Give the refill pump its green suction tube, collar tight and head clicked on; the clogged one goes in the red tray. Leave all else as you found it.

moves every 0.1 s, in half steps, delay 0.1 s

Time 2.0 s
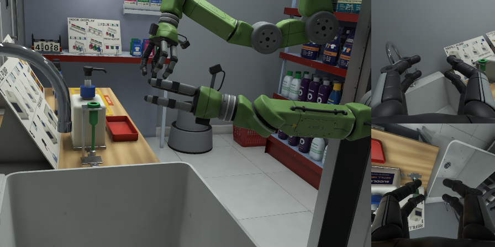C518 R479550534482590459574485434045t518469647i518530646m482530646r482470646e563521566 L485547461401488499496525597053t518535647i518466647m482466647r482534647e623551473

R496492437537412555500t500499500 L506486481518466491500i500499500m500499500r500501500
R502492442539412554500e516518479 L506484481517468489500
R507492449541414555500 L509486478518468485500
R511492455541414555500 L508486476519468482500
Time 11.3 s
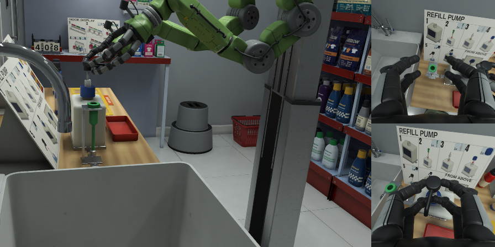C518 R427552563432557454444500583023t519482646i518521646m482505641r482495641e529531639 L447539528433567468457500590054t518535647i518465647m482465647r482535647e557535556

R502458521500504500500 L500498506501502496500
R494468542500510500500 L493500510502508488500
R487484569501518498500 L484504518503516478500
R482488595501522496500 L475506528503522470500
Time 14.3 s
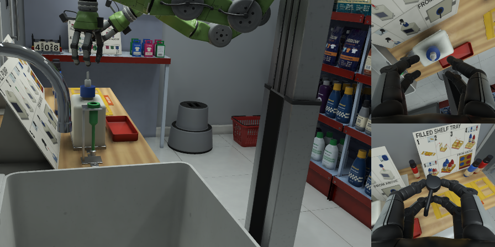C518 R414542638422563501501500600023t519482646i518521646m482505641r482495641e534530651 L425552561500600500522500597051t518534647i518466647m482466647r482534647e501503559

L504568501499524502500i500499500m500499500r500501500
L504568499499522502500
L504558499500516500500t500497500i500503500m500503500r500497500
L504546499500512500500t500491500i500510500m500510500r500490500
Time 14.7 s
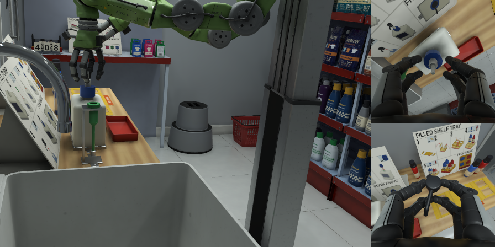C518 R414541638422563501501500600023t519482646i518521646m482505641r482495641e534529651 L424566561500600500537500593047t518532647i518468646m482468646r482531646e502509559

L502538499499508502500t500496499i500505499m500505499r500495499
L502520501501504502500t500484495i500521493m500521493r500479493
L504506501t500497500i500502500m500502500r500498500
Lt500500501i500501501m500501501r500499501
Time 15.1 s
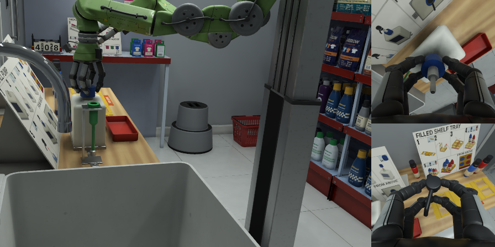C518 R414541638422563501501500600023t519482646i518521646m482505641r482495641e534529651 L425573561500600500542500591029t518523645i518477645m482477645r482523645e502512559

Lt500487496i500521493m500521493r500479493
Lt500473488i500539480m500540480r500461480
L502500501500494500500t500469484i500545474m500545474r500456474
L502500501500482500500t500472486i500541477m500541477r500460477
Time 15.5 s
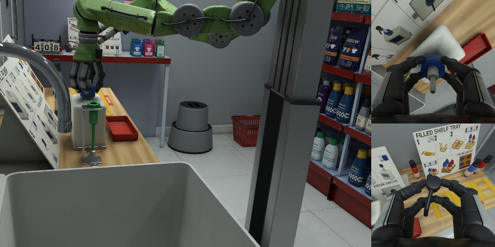C518 R414541638422563501501500600023t519482646i518521646m482505641r482495641e534529651 L425573561500600500541500591027t519521645i518478645m482478645r482521645e502512559

L502498501500462500500t499475488i500537480m500537480r500463480
L502498501500440500500t499477489i500535482m500535482r500465482
L502498501500414500500t499478490i500534483m500534483r500466483
L502498501500392500500
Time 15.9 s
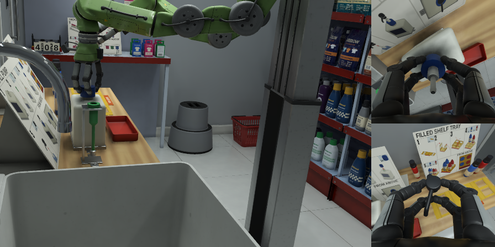C518 R414541638422563501501500600023t519482646i518521646m482505641r482495641e534529651 L425573561500600500508500600027t519521645i518478645m482479645r482521645e502513559

Rt500536480i501450466m500469478r500531478 L502498501500382500500i500533484m500533484
L502498501500380500500
L502498501500380500500t499479491r500467484
L502498501499380502500
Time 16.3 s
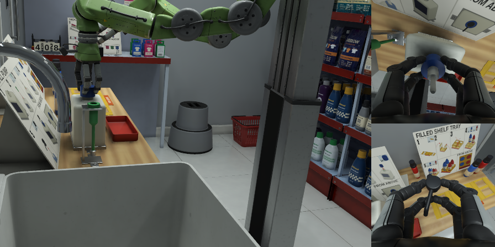C518 R414541638422563501501500600023t519481646i518521646m482505641r482495641e534529651 L425573561500600500430500571027t519521645i518478645m482478645r482521645e502516559

L502498499499380502500
L502498499500378500500
L502498501500378500500
L502498501500380500500
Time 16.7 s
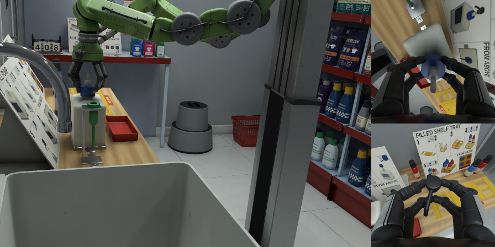C518 R414541638422563501501500600023t519481646i518521646m482505641r482495641e534529651 L425573561500600500400500490027t519522645i518478645m482479645r482521645e502519559

L502498499500380500500
L502498499500380500500
L502498501500380500500
L502498501500380500500
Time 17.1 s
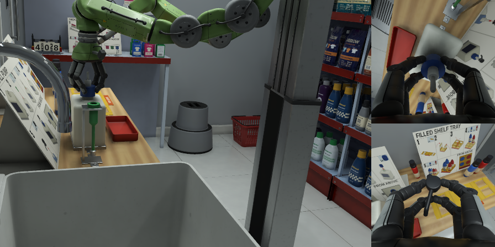C518 R414541638422563501501500600023t519481646i518521646m482505641r482495641e534529651 L425572561500600500444500417027t519522645i518478645m482479645r482521645e501521559

L502498499500380500500
Ri501451466 L504498499500380500500
Ri501451466 L504498501500380500500
Ri501450466 L502498501500380500500
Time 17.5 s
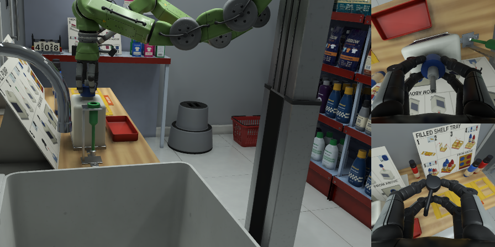C518 R414541638422563501501500600023t519481646i518521646m482505641r482495641e534529651 L425572561500600500528500404027t519522645i518479645m482479645r482521645e501523559

R504498499i501450466 L504498501500380500500
Ri501450466 L504498501500380500500
Ri501451466 L502498501500380500500
Ri501451466 L504498501500380500500
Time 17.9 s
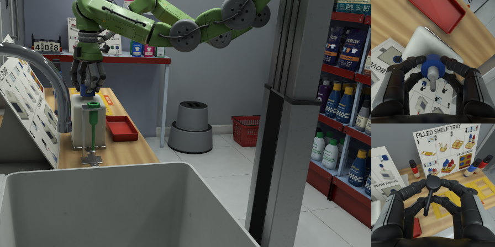C518 R414541638422563501501500600023t519481646i518521646m482505641r482495641e534529651 L425572561500600500592500461027t519522645i518479645m482479645r482521645e501524559

Ri501450466 L504498501500380500500
Ri501450466 L502498501500384500500t499483494i501526489m501526489r501474489
Rt499536480i501450466 L502498501500410500500t500494498i500509497m500509497r500490497
Ri501450466 L504498501499440502500t500501500i500499500m500499500r500500501
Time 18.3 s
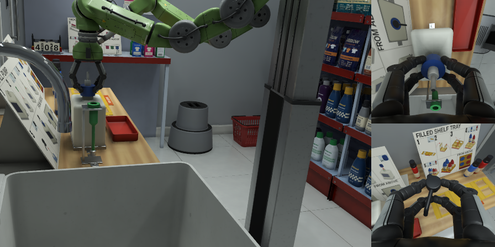C518 R414541638422563501501500600023t519481646i518521646m482505641r482495641e534529651 L425572561500600500590500543027t519522645i518478645m482478645r482522645e500524559

Ri502450466 L502498501499472502500t500501500i500499500m500499500r500501500
Ri501450466 L502500501500496500500t500502500i500499500m500499500r500501500
Rt501536480i501450466 L502500499500520500500t500502500i500499500m500499500r500502500
Ri501450466 L502498499500542500500t500505500i500495500m500495500r500505500
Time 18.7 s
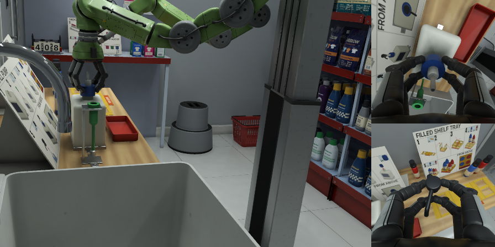C518 R414541638422563501501500600023t518481646i518521646m482505641r482495641e534529651 L425572561500600500582500557032t519524646i518476646m482475646r482524646e501525559

Ri501450466 L502498501500574500500t500505500i500493500m500493500r500507500
Ri501450466 L504498501500600500500m500495500
Ri501450466 L504498499500610500500t500502501i500497501m500497501
Ri501450466 L502498499500612500500
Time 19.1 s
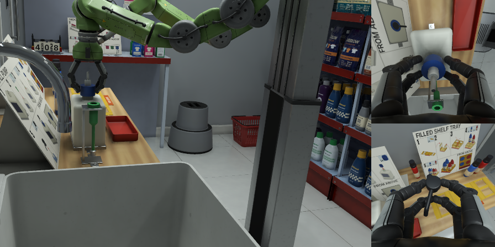C518 R414541638422563501501500600023t519481646i518521646m482505641r482495641e534529651 L425572561500600500600500502044t519529646i518469646m482470646r482531646e501524559

Ri501450466 L502498499500614500500
Ri501450466 L504500499500614500500t499501500
Ri501450466 L502498499500612500500
Ri501450466 L502498501500612500500
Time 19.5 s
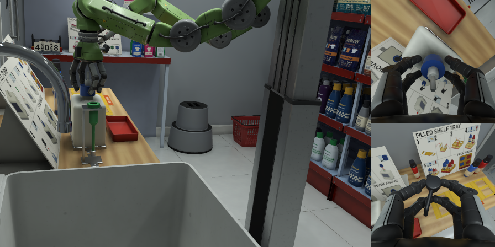C518 R414541638422563501501500600023t519481646i518521646m482505641r482495641e534529651 L425572561500600500569500428046t518531647i518469647m482469647r482531646e501523559

Ri501450466 L502498501500614500500
Ri501450466 L504498499500614500500
Ri501450465 L502498499500614500500
Ri501450465 L502498499498612499500
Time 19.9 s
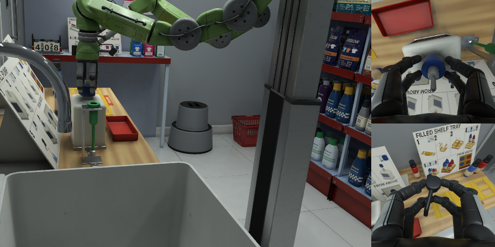C518 R414541638422563501501500600023t519481646i518521646m482505641r482495641e534529651 L425572561500600500492500400046t518531647i518469647m482469647r482531646e501522559

Ri501450466 L502498501500612500500
Ri501451466 L504498501500614500500
Ri501450466 L502498499499614502500
Ri501450465 L502498499499612502500
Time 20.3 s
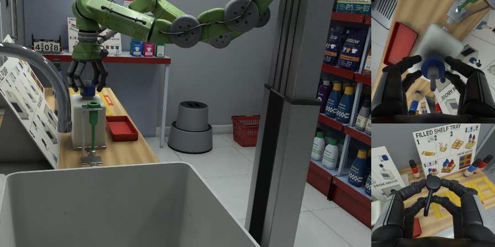C518 R414541638422563501501500600023t519481646i518521646m482505641r482495641e534529651 L425572561500600500421500439046t518531647i518469647m482469647r482531646e501520559

Ri501450465 L504498499500612500500
Ri501450466 L504498501500614500500
Ri501451466 L502498501500614500500
Ri502450466 L502500499500614500500
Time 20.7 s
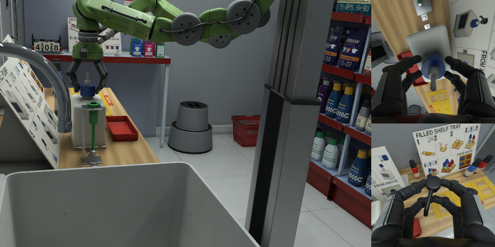C518 R414541638422563501501500600023t519481646i518521646m482505641r482495641e534529651 L425572561500600500402500518046t518531647i518469647m482469647r482531646e502518559

Ri502450465 L502498499500612500500
Ri502450465 L502498499500612500500
Ri502450466 L502498501499612502500
Ri502451466 L504498501500614500500
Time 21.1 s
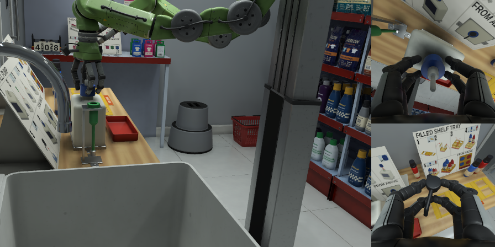C518 R414541638422563501501500600023t519481646i518521646m482505641r482495641e534529651 L424572561500600500447500585046t518531647i518469647m482469647r482531646e502515559

Ri502450466 L504498499500614500500
Ri502450465 L502498499500608500500t500497500i500503500m500503500r500498501
Ri502450465 L502498499500586500500t500495500i500505500m500505500r500492501
Ri502450466 L502498501500558500500i500505500m500505500r500496500
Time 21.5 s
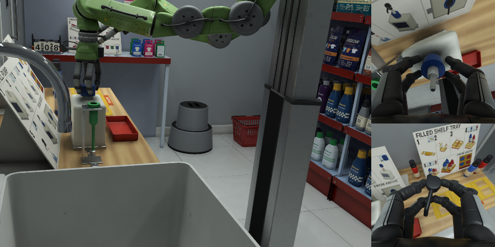C518 R414541638422563501501500600023t519481646i518521646m482505641r482495641e534529651 L425572561500600500524500597043t518530647i518470647m482470647r482531647e502512559

Ri502450466 L502498501500530500500t500495500i500505500m500506500r500494500
Ri502450466 Lt500495500i500505500m500505500r500495500
Ri502450465 L502498499t500492498i500512497m500512497r500487497
Ri502450465 Lt500484494i500524491m500524490r500475490
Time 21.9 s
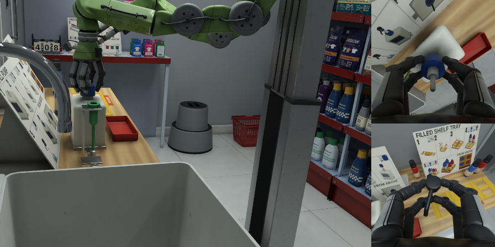C518 R414541638422563501501500600023t519481646i518521646m482505641r482495641e534529651 L424572561500600500542500591032t518524647i518476647m482475647r482524647e502512559

Ri502450466 L504498499500496500500i500522491m500523491r500477491
Ri502450466 L504498499500480500500t500488496i500518493m500519493r500480493
Ri502450465 L502496499500458500500i500517494m500518494r500482494
Ri502450465 L504496499500428500500i500518494r500481493
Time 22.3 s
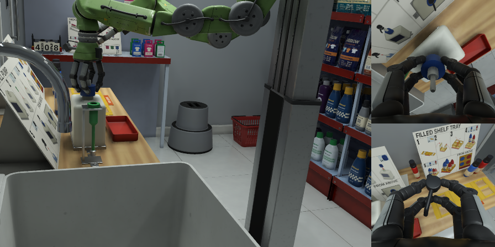C518 R414541638422563501501500600023t519481646i518521646m482505641r482495641e534529651 L424572561500600500533500594028t518522646i518478646m482477646r482522646e502512559

Ri502450465 L504496499499402502500t500489496i500517494
Ri502450466 L504496501499388502500t500488496i500518494
Ri502450466 L504496501500386500500
Ri502450465 L504496501500386500500
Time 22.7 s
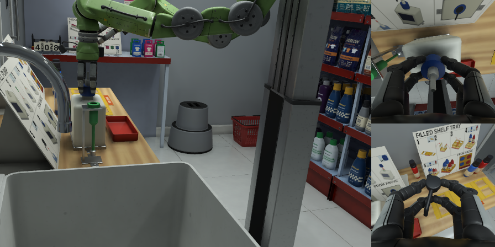C518 R414541638422563501501500600023t519481646i518521646m482505641r482495641e534529651 L424572561500600500463500593028t518522646i518478646m482477646r482522646e502515559

Ri502450465 L502496499500386500500
Ri502450465 L504496501500386500500
Ri502450465 L504496501499386502500t500489496i500517494r500482494
Rt499535481i502450465 L504496501500386500500
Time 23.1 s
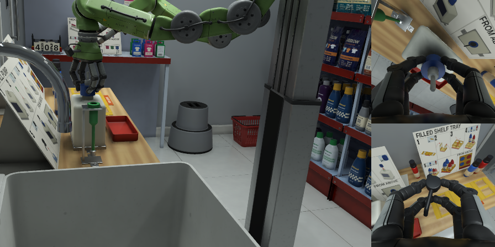C518 R414541638422563501501500600023t519481646i518521646m482505641r482495641e534529651 L425572561500600500406500534028t519522646i518478646m482477646r482522646e502518559

Ri502450465 L502496501500386500500
Ri502450465 L502498501500386500500
Ri502450465 L504498501500386500500
Rt501535481i502450465 L502498501500386500500
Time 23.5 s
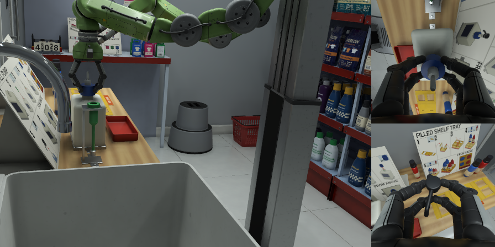C518 R414541638422563501501500600023t517481646i518521646m482505641r482495641e534529651 L425572561500600500412500453028t519522646i518478646m482478646r482522646e501520559

Ri502450465 L502498501500386500500
Ri502450465 L502496501500386500500
Ri502450465 L502498501500386500500
Ri502450465 L502498501500386500500
